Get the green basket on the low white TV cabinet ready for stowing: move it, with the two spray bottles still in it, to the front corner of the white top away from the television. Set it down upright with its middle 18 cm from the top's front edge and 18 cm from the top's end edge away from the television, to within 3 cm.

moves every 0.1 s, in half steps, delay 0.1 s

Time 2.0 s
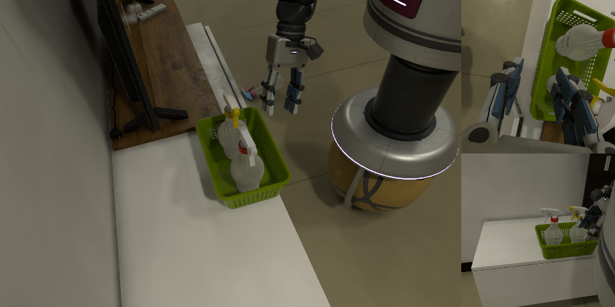C551 R519639402486591462407475473050e516499426

hold
hold
R488526490497498499500
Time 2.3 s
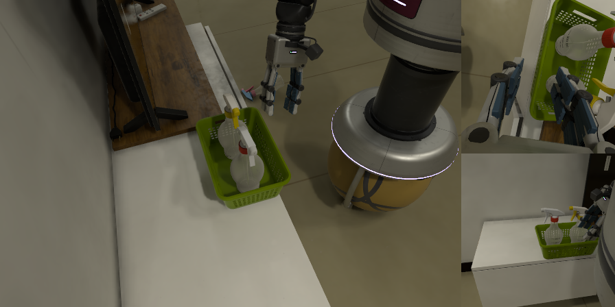C551 R519638402486591462407475473050e516499426

R478552480
R477572472495498498500
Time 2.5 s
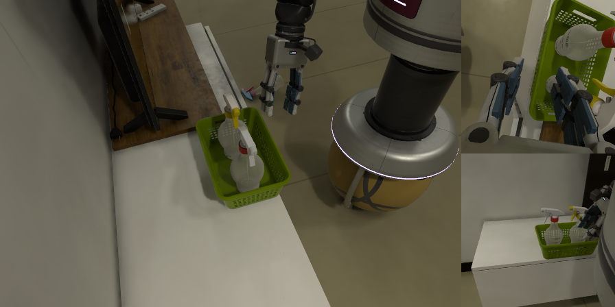C551 R517642400487591461407475473050e516504425

R476578467493500499488
R482582464
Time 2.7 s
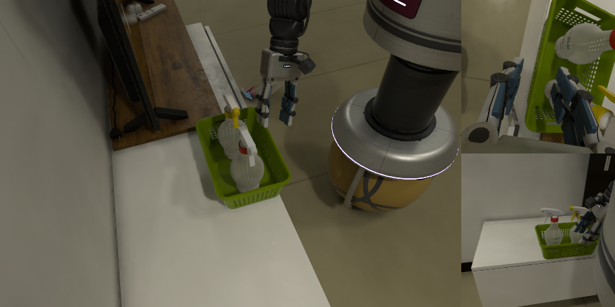C551 R515650397488590459407475473050e516512423

R485580463498500501480
R491566469
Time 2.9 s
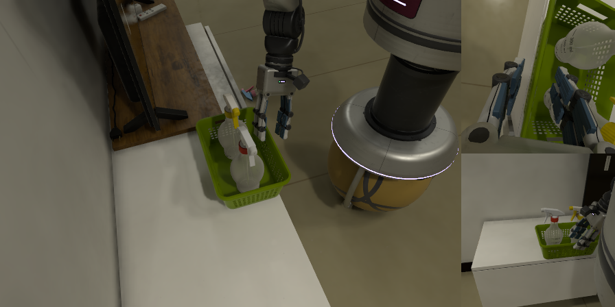C551 R513659393488590458407475473041e518521419

R494546479500500500500
R496524488
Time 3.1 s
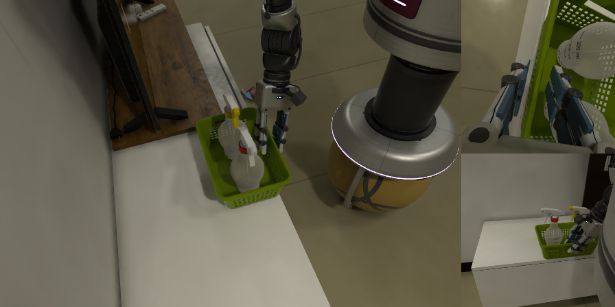C551 R512666390488590458407475473030e519526417

R498508496
hold
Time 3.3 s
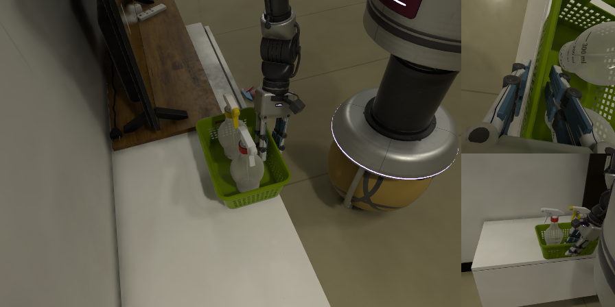C551 R511667389488590458407475473030e519527417

R500500500500500500470
R500500500
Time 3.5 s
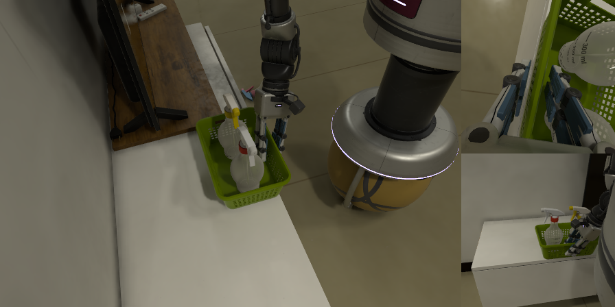C551 R511667389488590458407475473029e519527417

hold
hold
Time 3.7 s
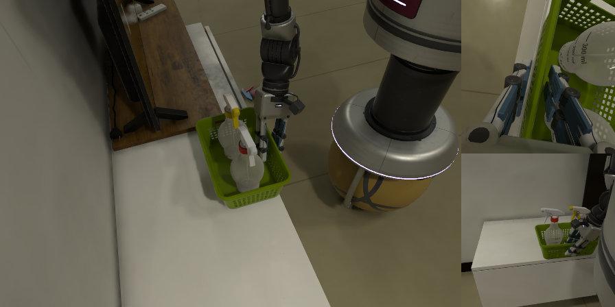C551 R511667389488590458407475473020e519527417

hold
hold
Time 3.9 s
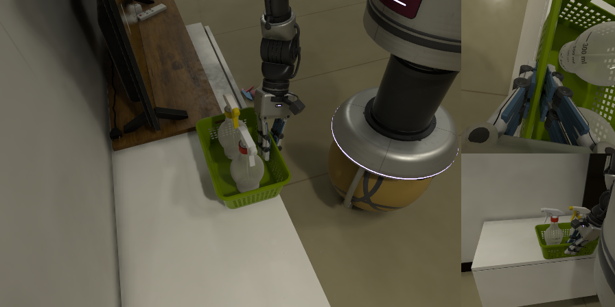C551 R512667389488590458407475473007e519527417

hold
hold
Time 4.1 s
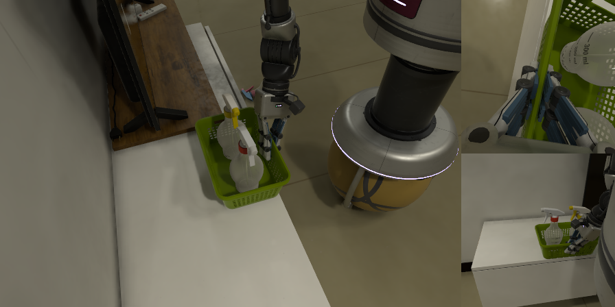C551 R512667389489590458407476473006e519527416

hold
R500494500
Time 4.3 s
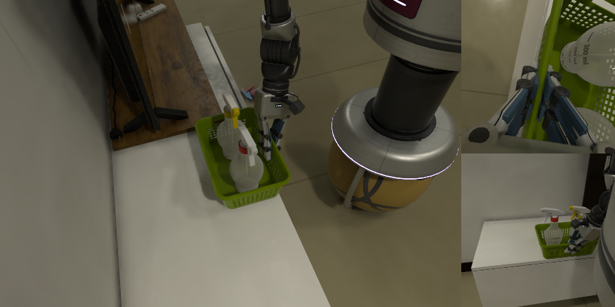C551 R512667389489590458407476473005e519527416

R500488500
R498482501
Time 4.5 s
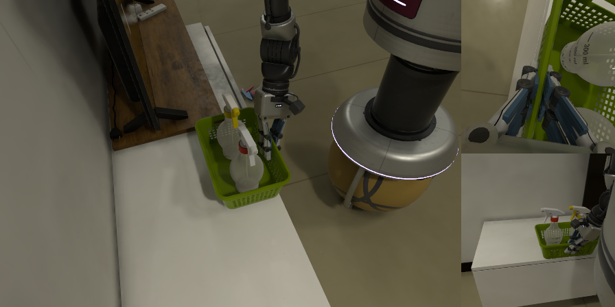C551 R512666389489590458407476473005e519526416

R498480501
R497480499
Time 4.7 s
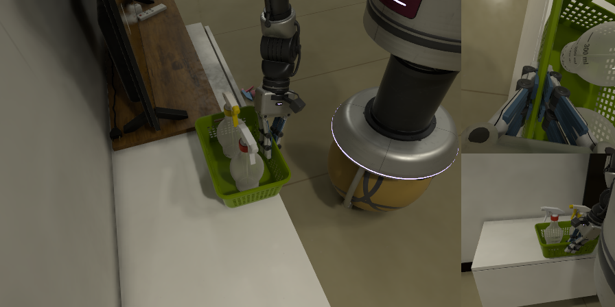C551 R511665389489590458407476473008e519524416

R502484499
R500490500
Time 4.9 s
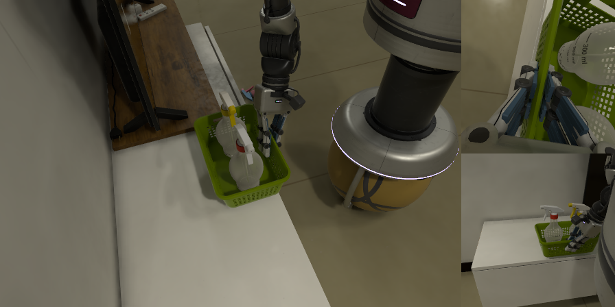C551 R512663389489590458407476473009e518522416

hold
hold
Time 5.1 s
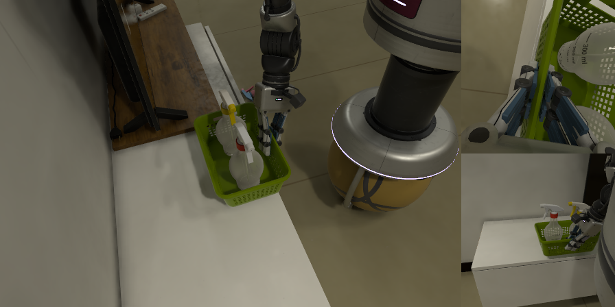C551 R512662389489590458407476473009e518522416

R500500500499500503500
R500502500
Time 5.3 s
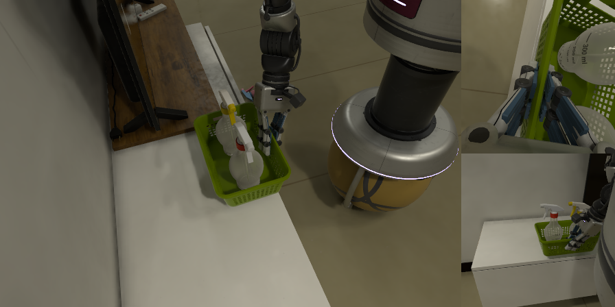C551 R512662389489590458407476473009e518522416

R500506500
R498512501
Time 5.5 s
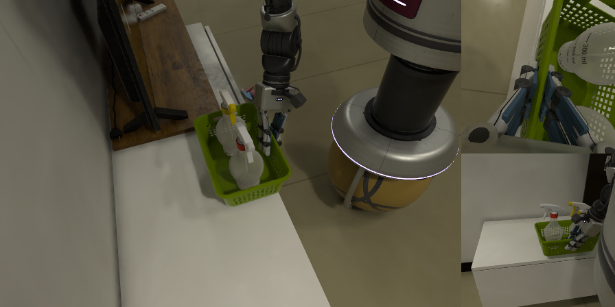C551 R512662389488590458407475473008e518523416

R500518500
R500518500
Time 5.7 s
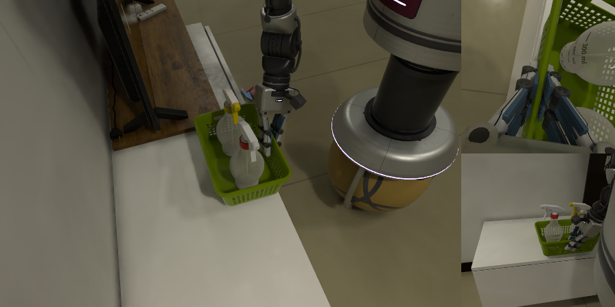C551 R512664389488590458407475473006e519525417

R500516500
R498510501500500500512
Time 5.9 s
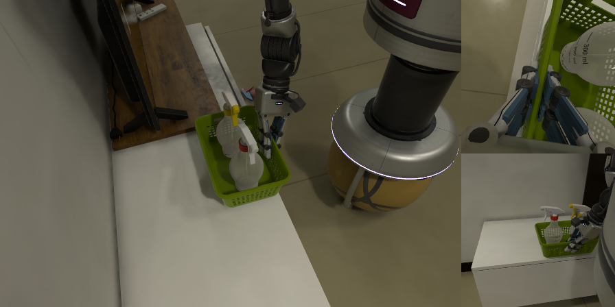C551 R512666389488590458407475473006e519527417

R498506501
hold
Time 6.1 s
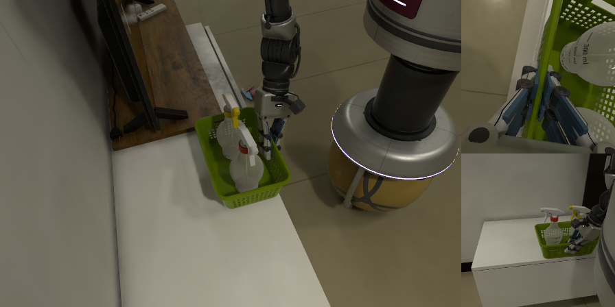C551 R511667389488590458407475473009e519527417

hold
hold
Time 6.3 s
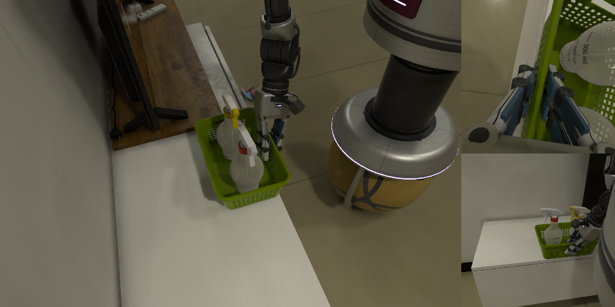C551 R511667389488590458407475473019e519527417

hold
R500500500500500500482
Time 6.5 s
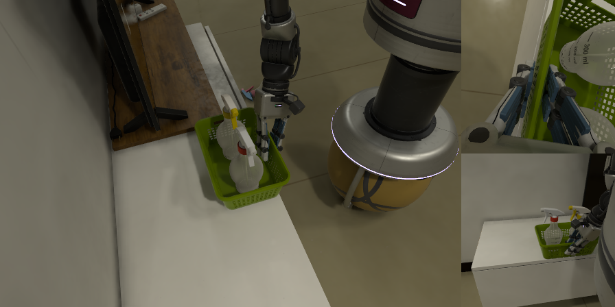C551 R511667389488590458407475473018e519527417

hold
hold
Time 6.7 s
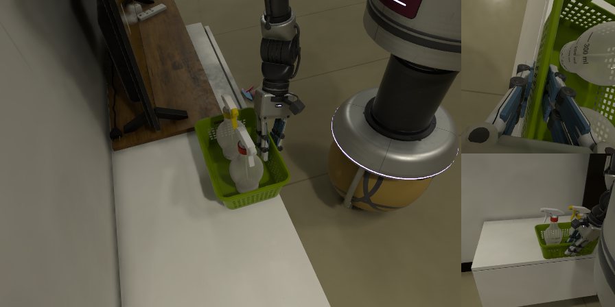C551 R511667389488590458407475473017e519527417

hold
hold
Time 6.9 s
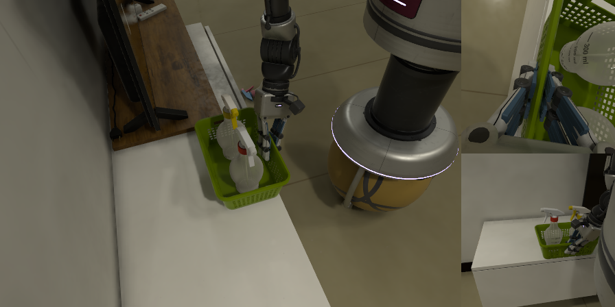C551 R511667389488590458407475473006e519527417

hold
hold
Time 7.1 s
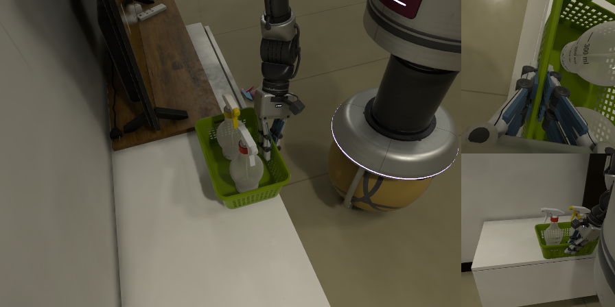C551 R511667389489590458407475473006e520527417

R500494500
R500490500
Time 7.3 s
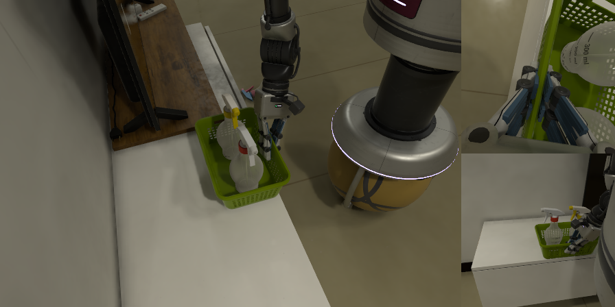C551 R511667389489590458407476473005e519527417

R500484500
R500480500
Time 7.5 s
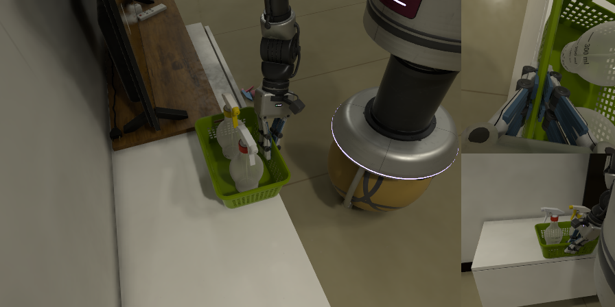C551 R512666389489590458407475473005e519526416

R498478501
R500482500
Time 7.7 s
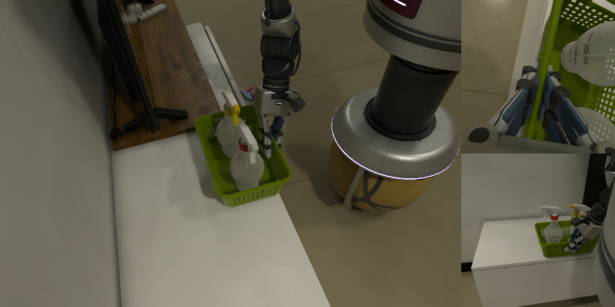C551 R511664389488590458407475473005e518523416

R500490500
hold
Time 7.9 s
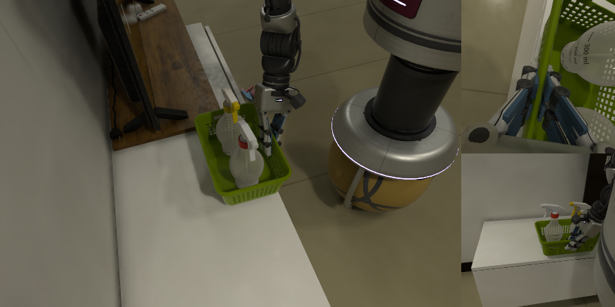C551 R512662389488590458407475473005e518522416

hold
R498500492
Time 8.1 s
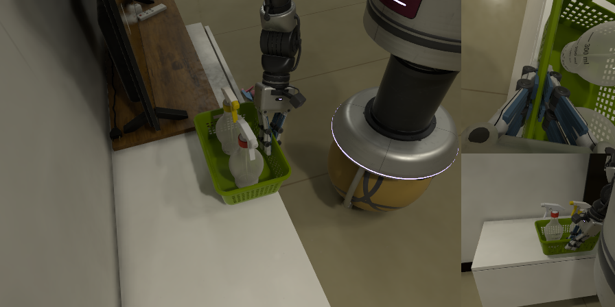C551 R512662389489590458407475473005e518522416

R498498483
R495498469
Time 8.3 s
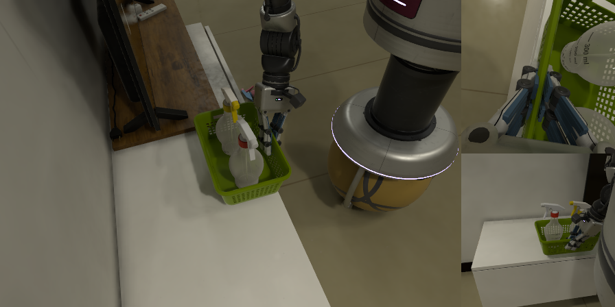C551 R511662388489590458407475473005e518522415

R492498454499500503500
R491500439
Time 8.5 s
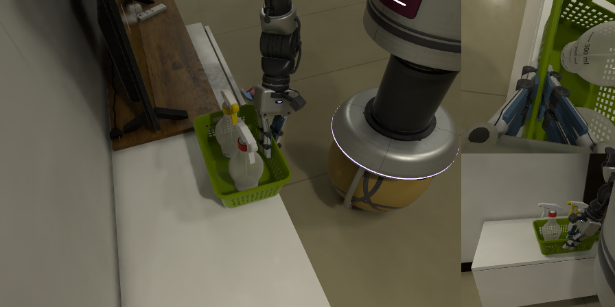C551 R511662385489590458407475473005e519522411

R490500429
R489498420
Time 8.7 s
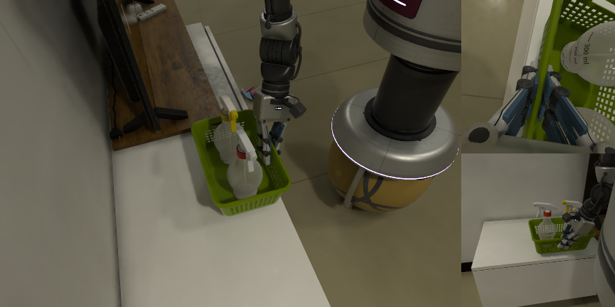C551 R510662376488590458407475473005e520522404

R488498414
R488498410
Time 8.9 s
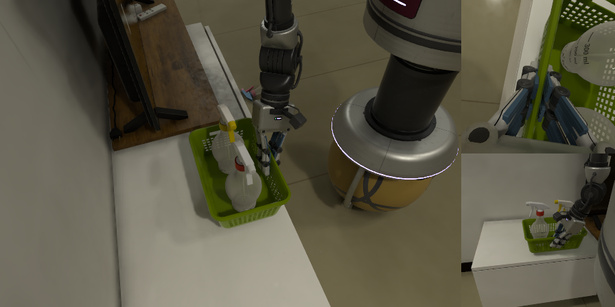C551 R509662367488590458407475473005e523523396

R488498405
R487498404
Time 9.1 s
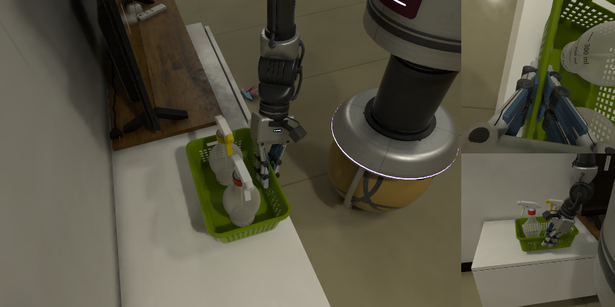C551 R508662360488590458407475473005e526523389

R488498405
R488498410
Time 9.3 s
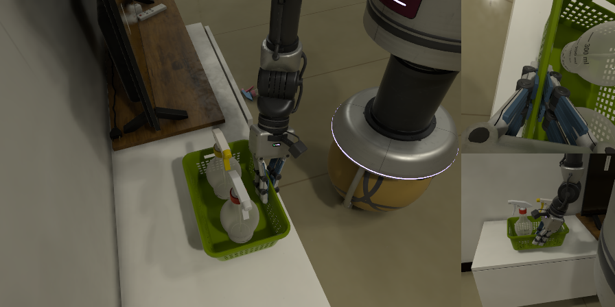C551 R506662350488590458407475473005e529524383

R487500417
R489502425
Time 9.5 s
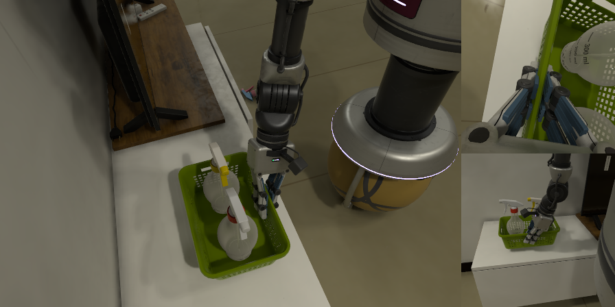C551 R505662338488590458407475473005e533526378

R489504434
R492510448
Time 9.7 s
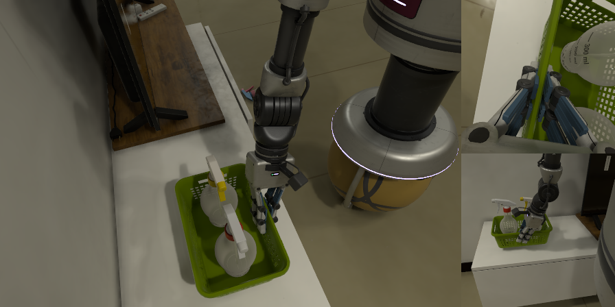C551 R504663331488590458407475473005e535528376

R492514459
R494516476
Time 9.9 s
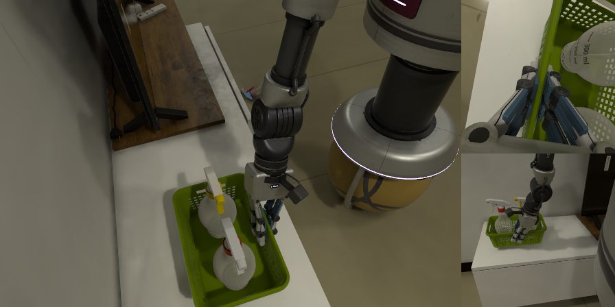C551 R504664327488590458407475473005e538531374

R495514487
R496512497
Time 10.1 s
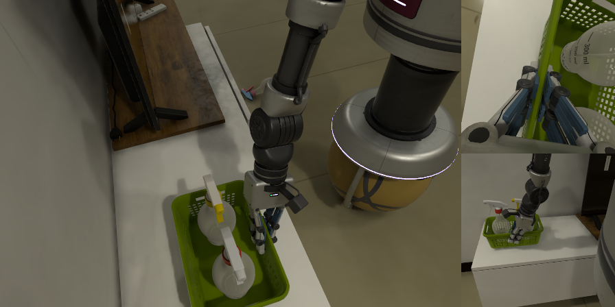C551 R503665326488590458407475473005e539534374

R496508497
hold
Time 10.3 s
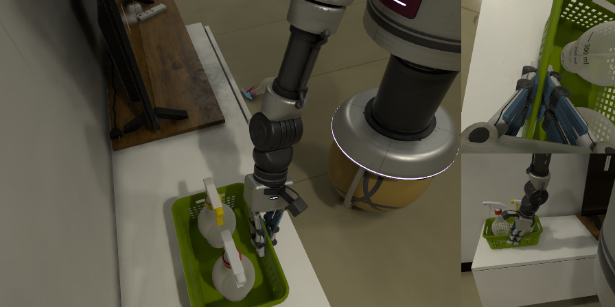C551 R503667325488590458407475473005e539535375

hold
R497500499
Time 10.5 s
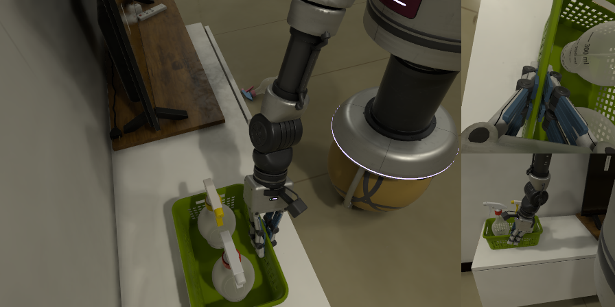C551 R503667325488590458407475473005e539536375

hold
hold
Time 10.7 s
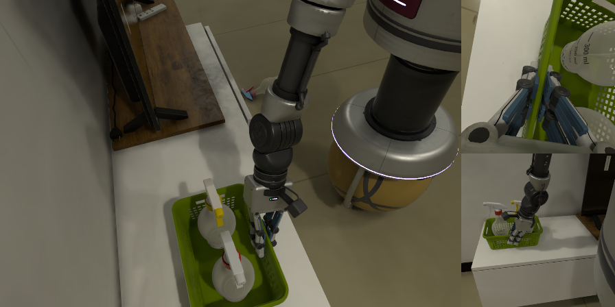C551 R503667325488590458407475473005e539536375

hold
hold
hold
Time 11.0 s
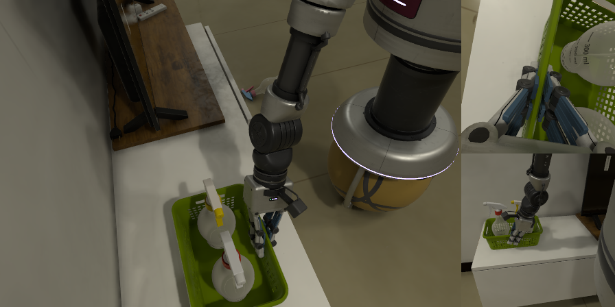C551 R503667325488590458407475473005e539536375

R497500499
hold
hold
